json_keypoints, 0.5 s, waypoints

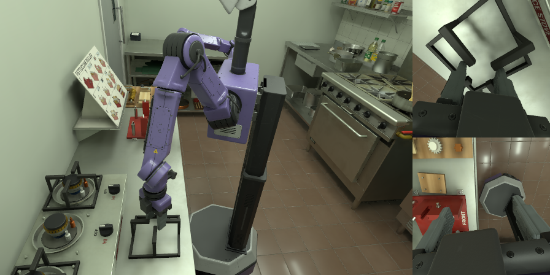R 386 -349 247, 0 0 -100, -87 -50 0, 94. L 212 542 84, 0 0 -100, 88 -47 0, 44. Base. Camera 8 1049 771, 11 -83 -55, -98 -19 9
{"right": {"points": [386.0, -350.0, 366.6, 435.8, -321.0, 246.9, 337.0, -378.0, 246.4]}, "left": {"points": [212.3, 541.3, 204.2, 240.7, 526.3, 84.2, 183.9, 556.8, 84.3]}, "base": [0.0, 0.0, 0.000]}

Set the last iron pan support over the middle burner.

{"right": {"points": [386.0, -350.0, 366.6, 435.8, -321.1, 246.9, 337.0, -378.0, 246.3]}, "left": {"points": [222.2, 546.8, 281.3, 243.3, 531.0, 161.1, 199.5, 563.4, 161.5]}}
